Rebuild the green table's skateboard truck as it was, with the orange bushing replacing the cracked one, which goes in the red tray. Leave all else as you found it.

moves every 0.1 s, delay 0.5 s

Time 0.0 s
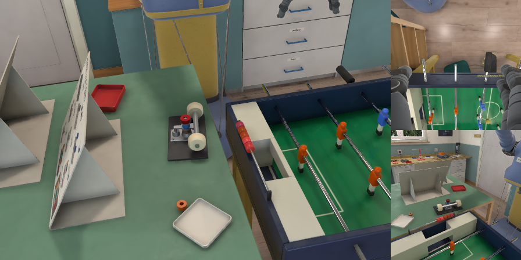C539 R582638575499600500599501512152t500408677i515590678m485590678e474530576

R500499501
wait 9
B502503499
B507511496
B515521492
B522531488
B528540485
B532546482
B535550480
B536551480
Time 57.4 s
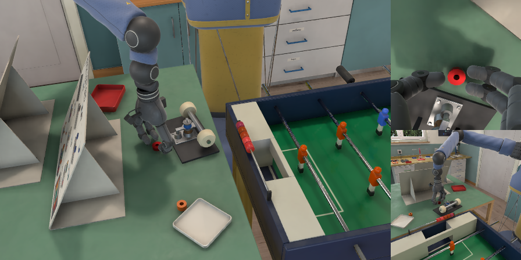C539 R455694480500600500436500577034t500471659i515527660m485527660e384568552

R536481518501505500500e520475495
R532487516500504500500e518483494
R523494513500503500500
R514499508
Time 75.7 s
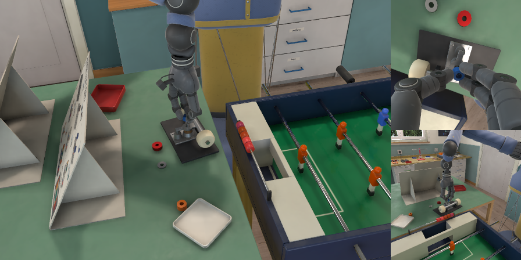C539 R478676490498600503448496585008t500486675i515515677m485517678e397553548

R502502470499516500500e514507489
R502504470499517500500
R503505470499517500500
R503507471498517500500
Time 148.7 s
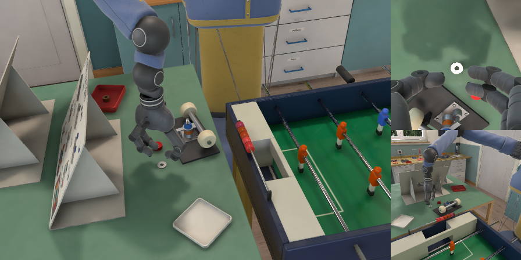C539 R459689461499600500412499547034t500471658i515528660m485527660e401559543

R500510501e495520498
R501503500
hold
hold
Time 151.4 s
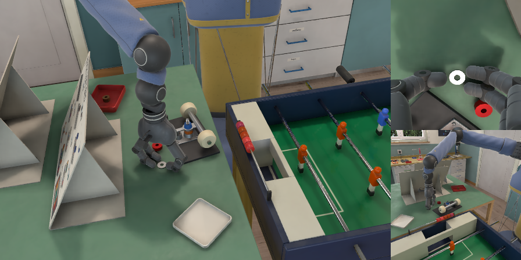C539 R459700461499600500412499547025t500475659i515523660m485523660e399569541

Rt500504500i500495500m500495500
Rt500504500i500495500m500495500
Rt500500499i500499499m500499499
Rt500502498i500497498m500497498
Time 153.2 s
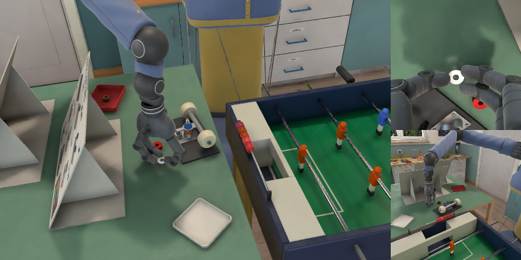C539 R460693462500600499410501545015t500479659i515517660m485517660e398565543

R525484536501491500500
R524489535501493500500
R519496530501495500500
R515502523501496500500
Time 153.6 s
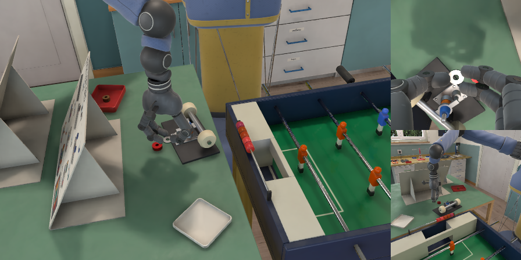C539 R467681473500600499406501534015t500479659i515517660m485517660e395557547

R509507513501497500500
R504508505
R501505501
R501501501
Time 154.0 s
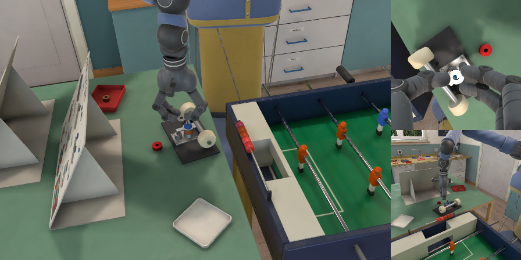C539 R476676487500600499403500524015t500479659i515517660m485517660e394552550

hold
R501498501
hold
hold
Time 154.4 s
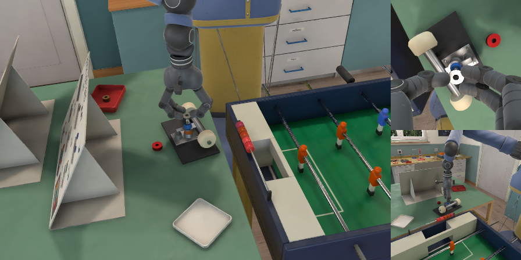C539 R478679491500600500402500521015t500479659i515517660m485517660e395554549

R501500501
R501502501
R501503500
R501503500
R502502501
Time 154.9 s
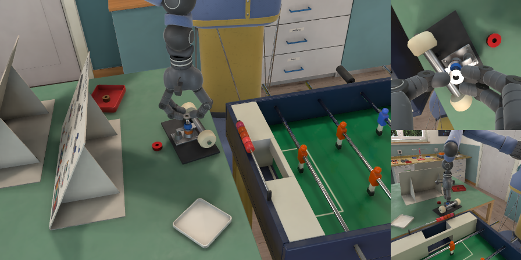C539 R478679491500600500402500521015t500479659i515517660m485517660e395554549

R501501501
R501501501
R501502501
R501503501
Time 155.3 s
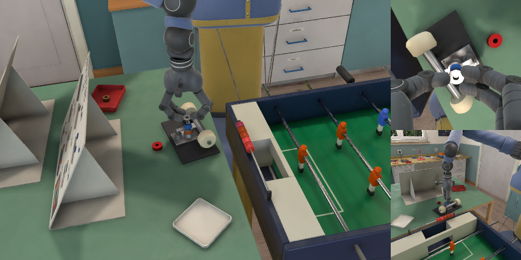C539 R478681490500600500402500521015t500479659i515517660m485517660e395555548

R501503501
R501503501
R501503501
R501503501
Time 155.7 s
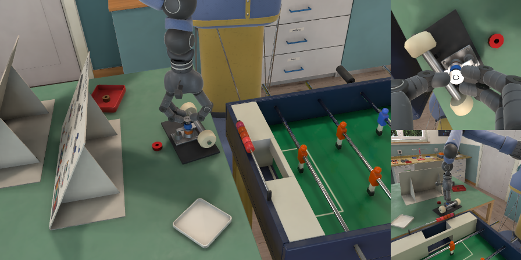C539 R478682490500600500402500521015t500479659i515517660m485517660e395556548

R501502501e501501499
R501501501
R501500501
R500501501
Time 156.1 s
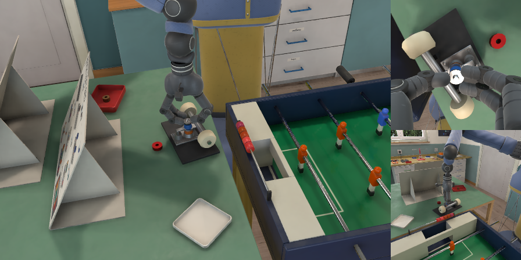C539 R479685490500600500402500521015t500479659i515517660m485517660e395557547

R500502501
R501502501
R501503501
R501503501
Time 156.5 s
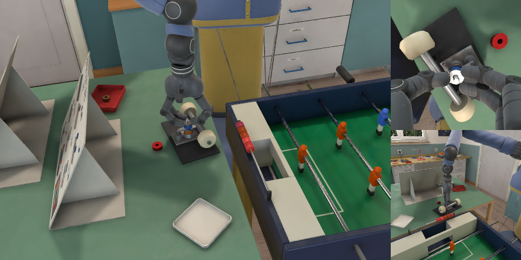C539 R479685490500600500402500521015t500480659i515517660m485517660e395557547

R501499501
hold
R501499501
hold
hold
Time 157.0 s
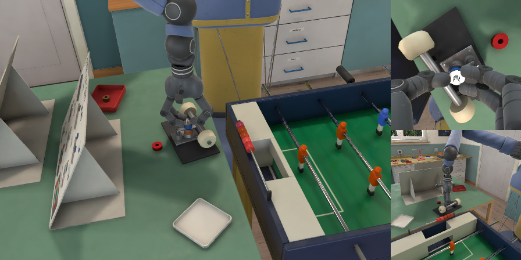C539 R479686490500600500402500521013t500480658i515516660m485516660e395557547

hold
Rt500502500i500499500m500498500
Rt500501500m500499500
Rt500499500i500501500m500501500
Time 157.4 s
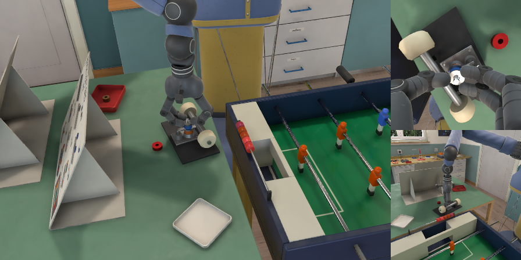C539 R479686491500600500402500521013t500480658i515516660m485516660e395557547

R500499501500501500500t500497500i500502500m500502500
Rt500496500i500504500m500504500
R501498501t500495500i500506500m500506500
R501492501t500493500i500509500m500509500
R501486501m500508500
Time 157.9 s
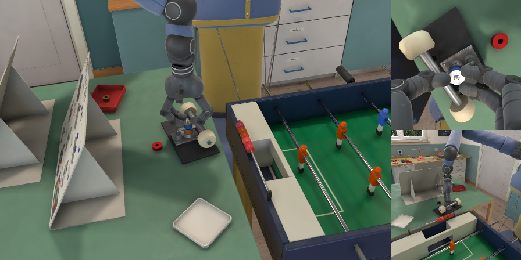C539 R479686491500600500402500521014t500480658i515516660m485516660e395557547

R499481500500501500500i500505500
R497480499500503500500
R490486495500507500500
R483494492500511501500
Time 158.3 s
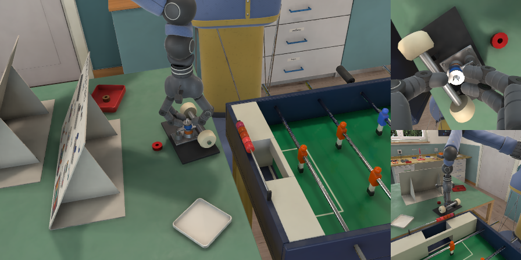C539 R478685491500600500402500522026t500474658i515523660m485522660e395557547

R478500491500514501500
R478503490500516500500
R478506490500517500500e490509504
R479507490500517500500e492508503
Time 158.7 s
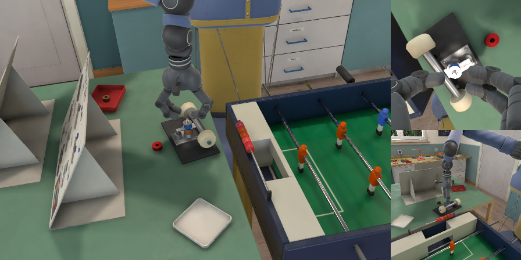C539 R475678489500600500404500530034t500471658i515527660m485528660e393554550

R481508491500516500500
R481510492499516500500
R482512493499514501500
R485512494500512501500
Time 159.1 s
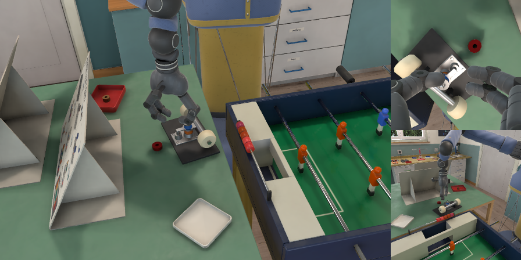C539 R466680485500600500413500549034t500471658i515527660m485528660e388556552

R491510495500509500500
R496508498499505500500
R499504501
R501500501500501500500
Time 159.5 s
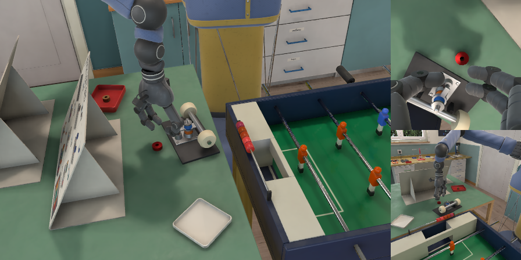C539 R458685481500600500426500568034t500471658i515527660m485528660e385561553

hold
hold
R501506501
R501514501
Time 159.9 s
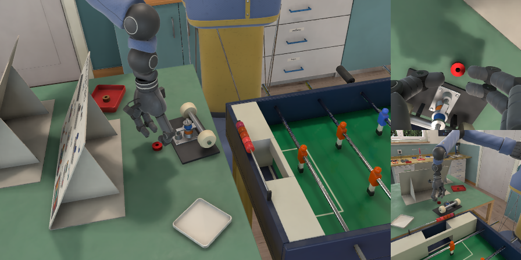C539 R455689479500600500433500574034t500471658i515527660m485528660e384564553

R500519501
R500520501
R501516501
R501510501
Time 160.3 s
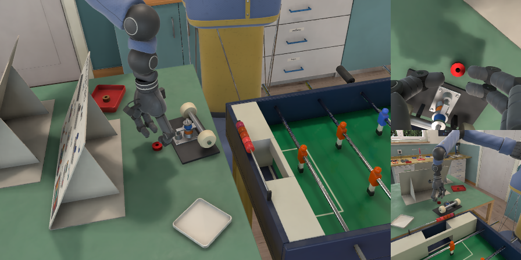C539 R455690479500600500433500575034t500471658i515527660m485528660e384565552

R501504501
hold
hold
hold
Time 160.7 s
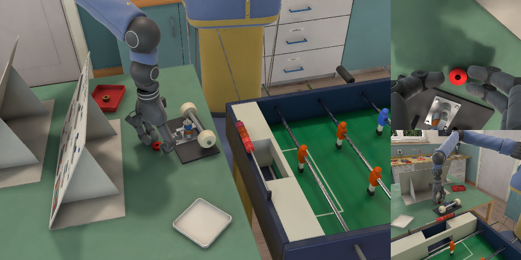C539 R455698479500600500433500575034t500471658i515527660m485528660e384570551

R501499501
Rt500506500i500495500m500495500
hold
Rt500505500i500495500m500495500
Rt500503500i500495500m500495500
Rt500497500i500495500m500500499
Rt500499499i500499499m500499499
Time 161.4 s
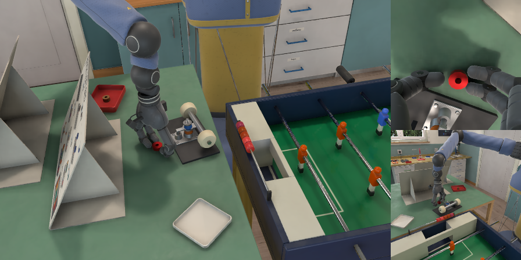C539 R455700479500600500433500575034t500471658i515527660m485528660e384571551

Rt500502498i500498498m500497498
Rt500505498i500498498m500496499
Rt500503499i500499499m500498499
Rm500498499
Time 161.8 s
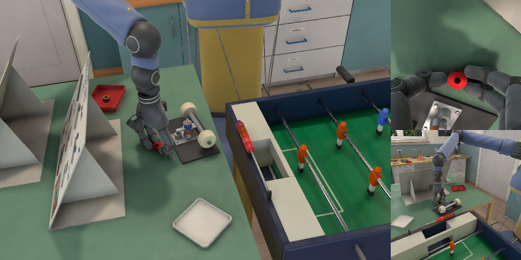C539 R455700479500600500433500575024t500475659i515521661m485522660e384571551

Rt500503499i500498499m500497499
hold
Rt500505499i500496499m500495499
R501496501
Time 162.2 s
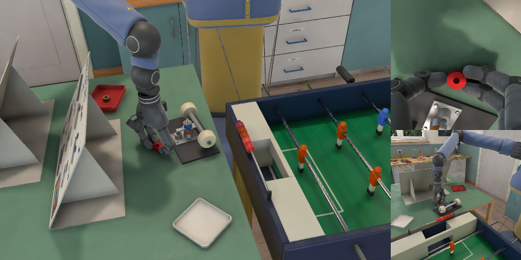C539 R455700479500600500433500575023t500476658i515520659m485521659e384571551

R501492501500500501500t500505498i500496499
R501488501t500506498i500495499m500494498e502493500
R501485501500499500500e502490501
R504479503500497500500e501490502
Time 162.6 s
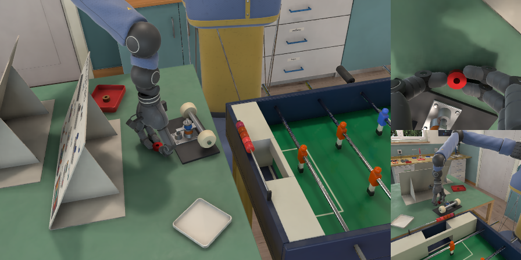C539 R455700479500600500433500575023t500476658i515521659m485521659e384571551

R510470505500496500500i500495498e502488502
R519465509500494500500e506482501
R528465513500492501500m500494497e509481499
R535469516500492501500t500506497e513484496
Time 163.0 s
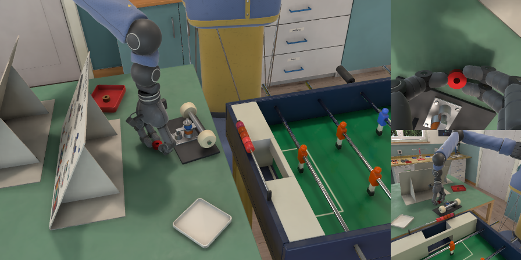C539 R455697479500600500433500574021t500476658i515520660m485521660e385567551

R538476517500492500500t500507497m500493497e515486494
R535485517501493500500i500494497
R529494513501495500500
R519503509
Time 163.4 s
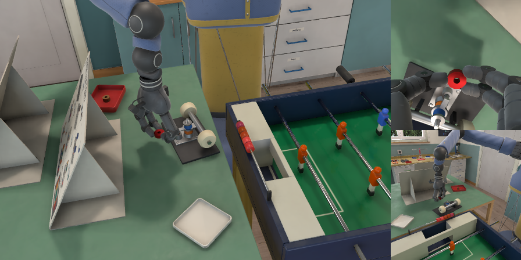C539 R460685482500600500428500569021t500476658i515520660m485521660e386559552

R509508504500499500500
R503507502
hold
hold
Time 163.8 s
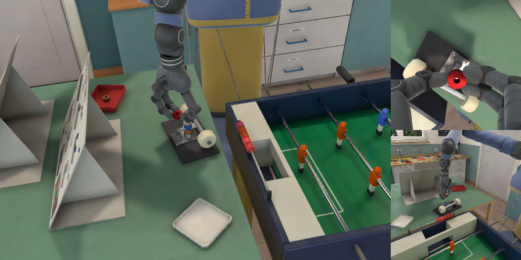C539 R475676489499600499421500561021t500477658i515520660m485520660e393554549

R501499501
hold
R501500501
R501502501
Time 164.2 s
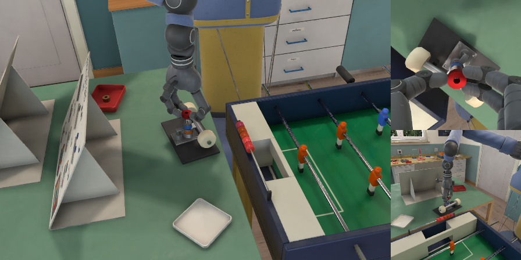C539 R479679490499600500420500560021t500477658i515520660m485520660e394556548

R501504501500499499500
R501503501
R501501501500500500500
R501501501
R501501500
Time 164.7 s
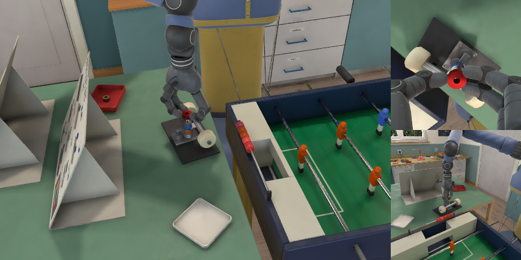C539 R479680490499600500420500560021t500477658i515520660m485520660e394557548

R501501500
R501501501
hold
R501500501
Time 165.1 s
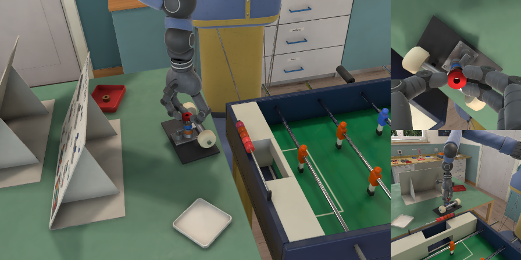C539 R479681490500600500419500559021t500477658i515520660m485520660e394558548

R501500501
R501501501
R501502501
R501502501
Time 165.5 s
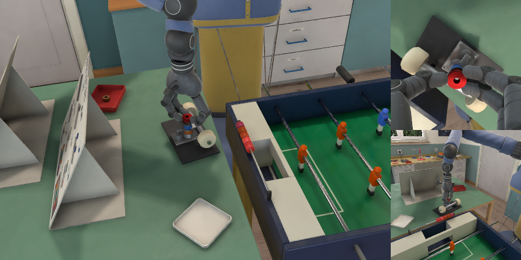C539 R479683490500600500419500559021t500477658i515520660m485520660e394558547

R501503501
R501499501
hold
hold
hold
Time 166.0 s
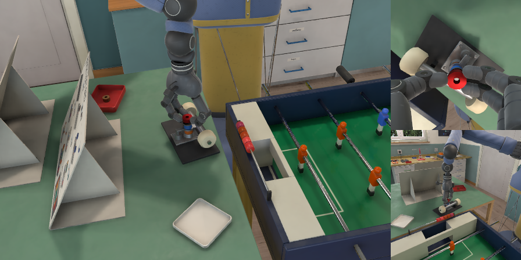C539 R479683490500600500419500559021t500477658i515520660m485520659e394559547

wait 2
R501499501500501500500
R501499501500506500500
R501499501500512500500
R500499501500521500500
R500499501500530500500
R501499501500539500500e497510499
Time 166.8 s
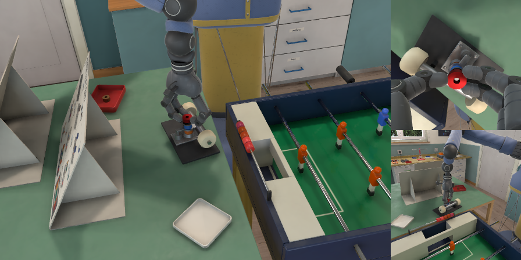C539 R479683490500600500420500559021t500477658i515520660m485520659e394559547

R501500501500546500500
R501499501500549500500
R500499501500549500500e496512499
R500499501500549500500i500495498
